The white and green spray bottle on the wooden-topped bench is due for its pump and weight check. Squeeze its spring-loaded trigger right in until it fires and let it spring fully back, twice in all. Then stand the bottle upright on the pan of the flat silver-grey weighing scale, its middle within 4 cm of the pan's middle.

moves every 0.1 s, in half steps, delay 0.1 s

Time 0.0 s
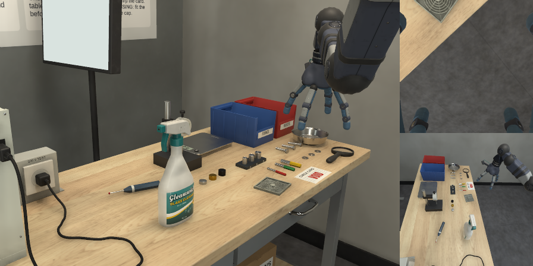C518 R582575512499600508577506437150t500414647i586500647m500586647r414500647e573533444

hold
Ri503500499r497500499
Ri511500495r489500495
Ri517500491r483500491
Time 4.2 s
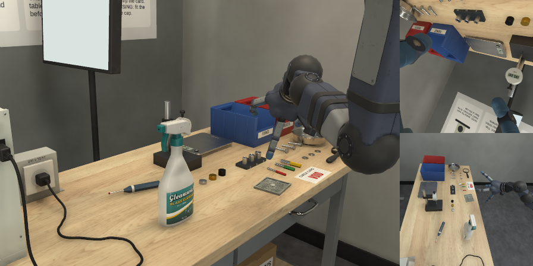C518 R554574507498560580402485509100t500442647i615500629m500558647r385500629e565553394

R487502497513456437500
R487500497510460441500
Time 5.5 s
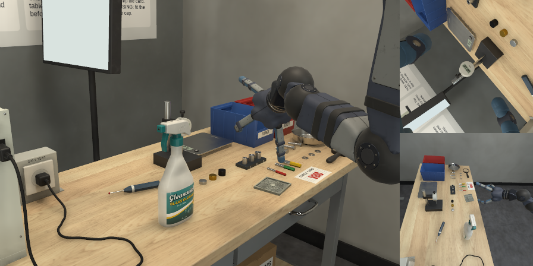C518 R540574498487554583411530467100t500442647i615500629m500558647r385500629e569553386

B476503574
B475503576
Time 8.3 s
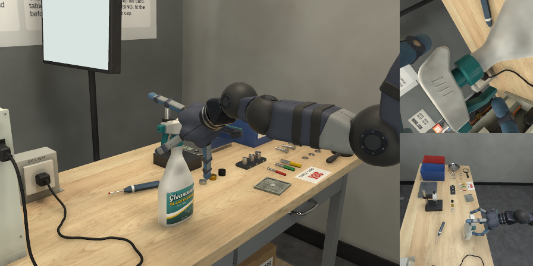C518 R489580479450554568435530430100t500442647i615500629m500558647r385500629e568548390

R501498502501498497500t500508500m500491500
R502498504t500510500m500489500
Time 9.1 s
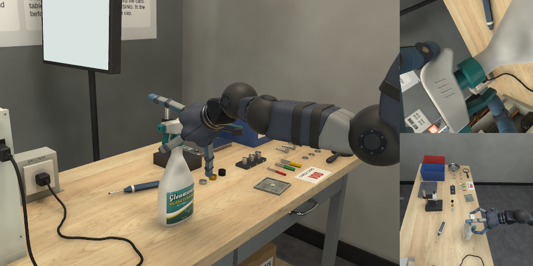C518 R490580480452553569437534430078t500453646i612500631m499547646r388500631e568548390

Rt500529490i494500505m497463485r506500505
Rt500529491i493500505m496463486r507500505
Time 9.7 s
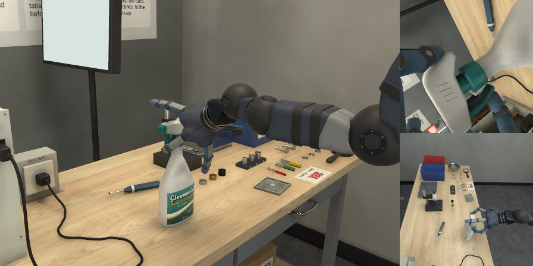C518 R490581481452553570437535430070t500457645i601500639m502543646r399500639e568548390

R496498496496500504500t500499500m500500499
R498498496496500504500t500501499m501498499
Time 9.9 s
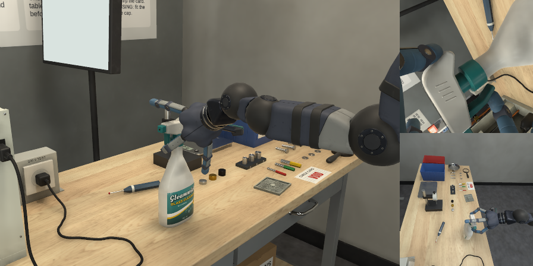C518 R489581480452553569437534430075t500454646i604500638m502545646r396500638e567548390

R499500498t500502499
R499500498498500501500t500501499m502495499
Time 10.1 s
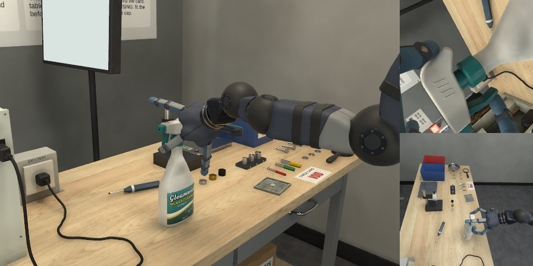C518 R489580480451554568437532429083t500451646i606500637m501550646r394500637e568548390

R499500498498500501500t500497500i503500498m501500500r497500498
Rt500493500i506500495m500505500r494500496
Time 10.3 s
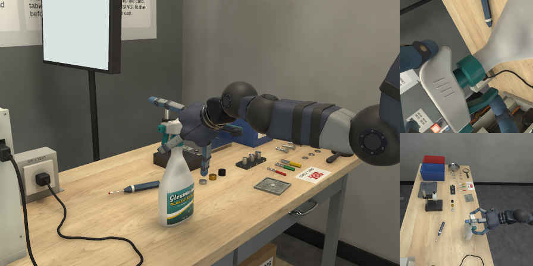C518 R489580480450554568436531429084t500450646i606500636m501550646r394500636e568548390

Rt500490500i506500495m500509500r494500495
Rt500493500i504500496m499508500r495500496
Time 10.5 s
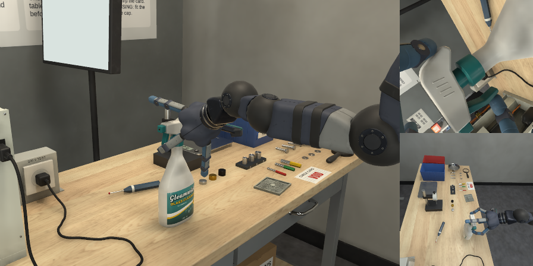C518 R489580479450554568436530429088t500447646i609500634m501551646r391500634e568548391

Rt500498500m499505500
Rt500501501r496500496
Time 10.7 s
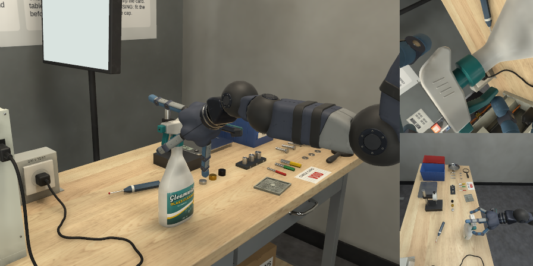C518 R489580479450554568436530429100t500441646i610500634m501557646r389500633e568548391

Rt500503501i505500495m499497501
Rt500506500m500494500
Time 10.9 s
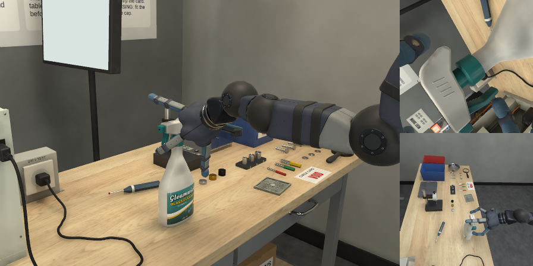C518 R489580479450554568436530429101t500441646i609500634m500558646r387500631e568548391

Rt500509500m500490500
R502500504502500499500t500511500m500489500
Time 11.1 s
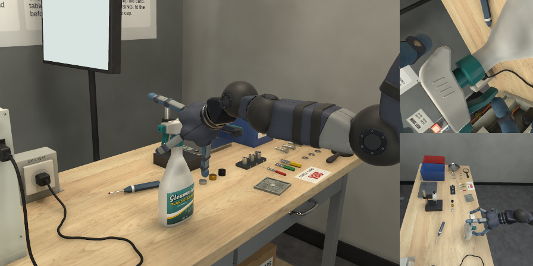C518 R489580479450554568436530429097t500444647i609500634m500556647r386500629e568548391

R503500505503500496500t500511500m500488500
R504502504504500496500t500500499m500498500
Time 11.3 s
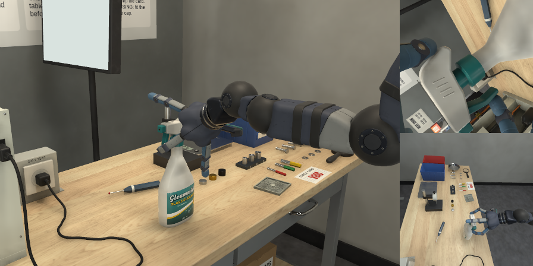C518 R489580480450554568437531429085t500450647i610500634m500551646r386500629e568548391

R504502504504500496500t500509498i503500497m501482497r503500503
Rt500520495i501500500m502467491r505500504
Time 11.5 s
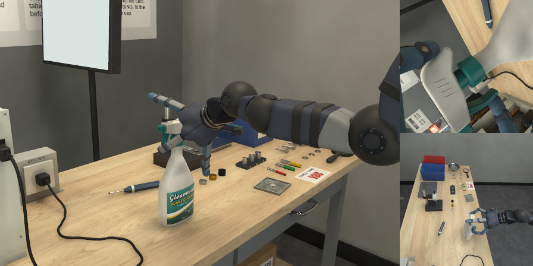C518 R489580480451554569437533429084t500451647i610500633m499551647r385500629e568548391

R502500504504502498500t500528492i497500502m503457485r506500505
Ri495500504m501462486r506500505
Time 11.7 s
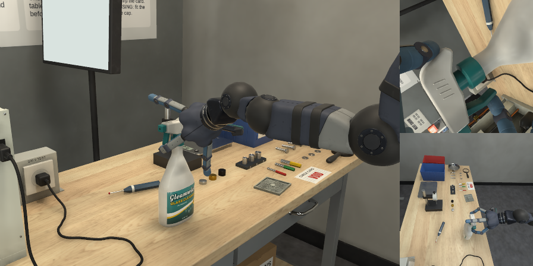C518 R490581480452554569437534430078t500453646i609500634m499547646r387500631e568548391

R499500498500500500500t500529490i494500505m497462485r506500505
Ri493500505r507500505
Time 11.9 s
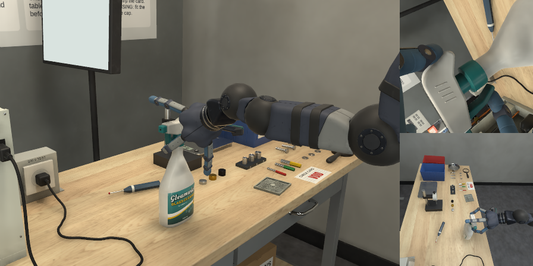C518 R490581481452553570437535431070t500456646i607500635m503542645r391500634e567548390

Ri495500503m496463485r507500505
Rt500521494i498500501m497471490r504500503
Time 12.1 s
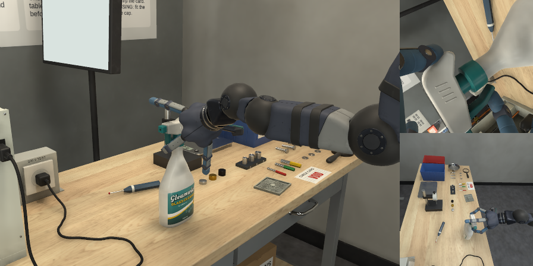C518 R490581481452553570437535431069t500457646i604500638m502542645r394500636e567548390

R499500498498500501500t500507499i502500499m499489498r498500499
R496498497497500504500t500499500i504500498m501500500r496500497
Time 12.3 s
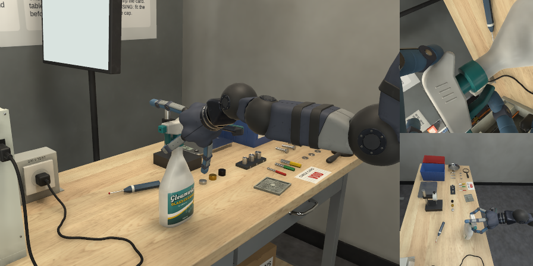C518 R490581481452553570437535431069t500457646i601500640m502542645r398500639e567548390

R496498496496500504500r496500497
R497500495496500504500t500501499m500498499
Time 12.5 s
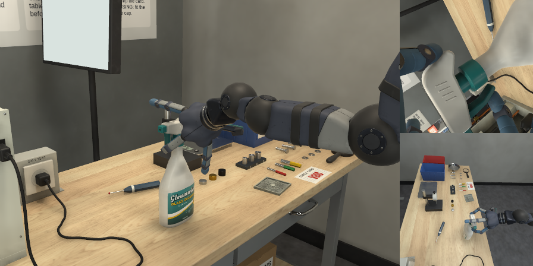C518 R489580480452553570437534430075t500454646i604500638m502545646r396500638e567548390

R499500498t500503499m501496499
R499500498498500501500t500502499m501496499
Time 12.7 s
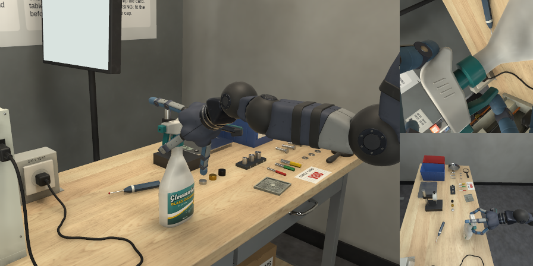C518 R489580480451554569436532430083t500451646i603500638m501549646r394500636e568548390

R499500498498500501500t500499500i505500496m501501500r497500498
R500500500498498501500t500494500m500505500r495500496
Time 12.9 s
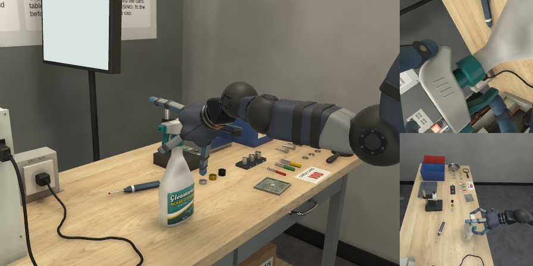C518 R489580480450554568436531429084t500450646i603500639m501550646r394500636e568548390

R501506502493488504500t500491500i504500497m500509500r494500495
R503514505486478507500t500491500i510500492m499508500r495500496
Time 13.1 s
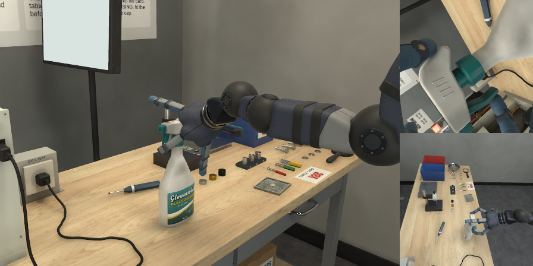C518 R489580479450554567437530429087t500448646i604500638m501551646r391500634e568548391

R506518508482472509500t500497501m499505501r496500496
R507518505480470510500i507500494
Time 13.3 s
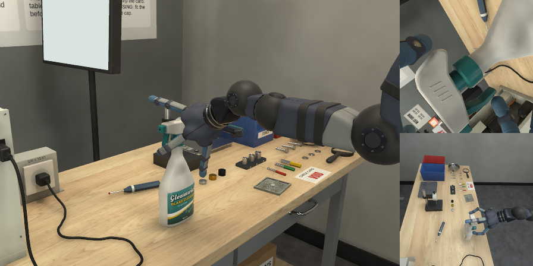C518 R489582480444556561441525423099t500441646i606500637m501556646r388500631e570548393

R507518505480470510500t500502500i504500496
R507518505480468510500
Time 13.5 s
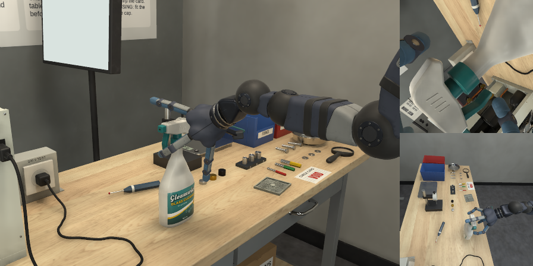C518 R489584480436558551449518416102t500441647i612500631m500559647r387500630e572547397

R505518506480468510500i502500498
R507516505480472510500r499500500
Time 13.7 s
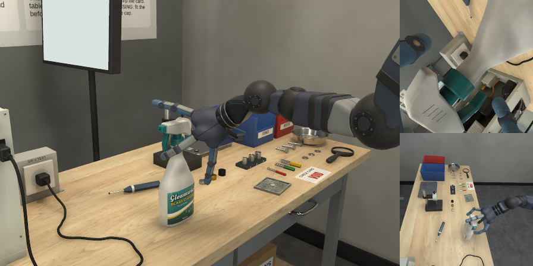C518 R490586480429558540458510410101t500442647i613500630m500559647r386500629e573545404

R504508503488482506500
R503502501495492503500
